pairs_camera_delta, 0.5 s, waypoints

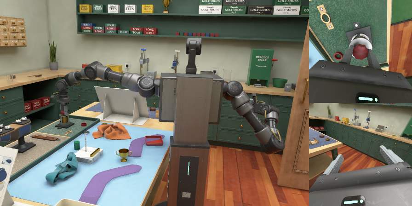R 651 1 1787, -30 -19 93, 89 -41 20, 110. L -663 70 1757, -4 96 26, -74 -20 64, 41. Base. Camera 654, 4 -96 -26

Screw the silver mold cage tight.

R: position x=+1 y=+0 z=+0 | L: position x=+1 y=+0 z=+0 rotation rx=-2.2 ry=+59.1 rz=+16.0 grip=-9 | base forward=+0 left=+0 turn_left=+0.0
